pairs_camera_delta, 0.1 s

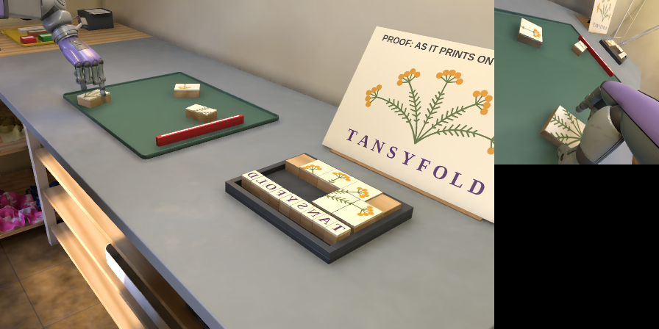R -406 -200 1239, -2 89 46, 83 27 -49, 36, tips 15 10 122, 15 85 123, 6 36 86, -8 31 78, -18 33 70. Base. Camera 443, 2 -89 -46

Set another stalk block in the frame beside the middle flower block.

position x=+0 y=+10 z=+5 rotation rx=+0.1 ry=+0.0 rz=+0.0 grip=-3 thumb thumb_x=+0 thumb_y=+3 thumb_z=+0 index index_x=+0 index_y=-4 index_z=+0 middle middle_x=+0 middle_y=+0 middle_z=+0 ring ring_x=+0 ring_y=+0 ring_z=+0 little little_x=+0 little_y=+0 little_z=+0 | base forward=+0 left=+0 turn_left=+0.0
